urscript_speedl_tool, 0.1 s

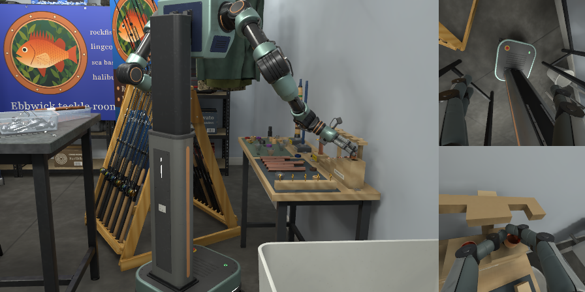R 543 352 1480, 79 52 -32, -19 -29 -94, 8, tips 0 -16 144, 12 -2 142, -12 20 147. L -191 381 1950, 9 97 -20, 85 -19 -50, 126, tips 0 75 145, 12 -74 147, -12 -74 147. Base. Camera 496, 0 22 97, 100 -1 0

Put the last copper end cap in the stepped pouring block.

speedl(in_tool([0.010, -0.005, 0.016, 0.00, 0.00, 0.00]), a=5) # right
rq_move(255) # right
set_thumb([0.000, 0.000, 0.000]) # right
set_index([0.000, 0.000, 0.000]) # right
set_middle([0.000, 0.000, 0.000]) # right
speedl(in_tool([0.000, 0.000, 0.000, 0.00, 0.00, 0.00]), a=5) # left
rq_move(0) # left
set_thumb([0.000, 0.000, 0.000]) # left
set_index([0.000, 0.000, 0.000]) # left
set_middle([0.000, 0.000, 0.000]) # left
set_base([0.000, 0.000, 0.00])
